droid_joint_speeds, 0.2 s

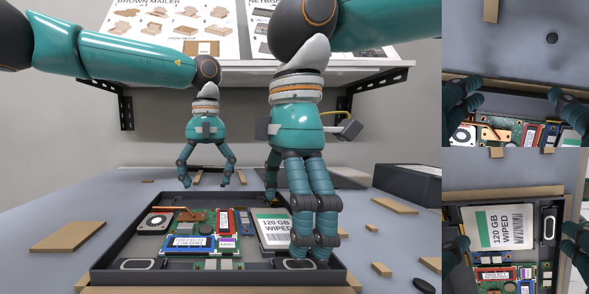R joints 116 59 -84 127 93 -79 -87, 383 -91 857, 1 1 -100, -100 0 -1, 103, tips 0 -61 145, 12 59 147, -12 59 147. L joints 111 42 -76 89 -88 87 -14, 524 33 854, 0 0 -100, 9 -100 0, 73, tips 0 46 146, 12 -44 147, -12 -44 147. Torso joints 392. Base. Head 0 8. Camera 189 0 977, 99 0 -14, 0 -100 0

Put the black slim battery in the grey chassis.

[0.00, 0.00, 0.00, 0.01, 0.00, 0.00, 0.01, 0.18, 0.000, 0.000, 0.000, 0.000, 0.000, 0.000, 0.000, 0.000, 0.000, 0.00, 0.00, 0.00, 0.00, 0.00, 0.00, 0.00, 0.43, 0.000, 0.000, 0.000, 0.000, 0.000, 0.000, 0.000, 0.000, 0.000, 0.000, 0.000, 0.000, 0.00, 0.00, 0.00]
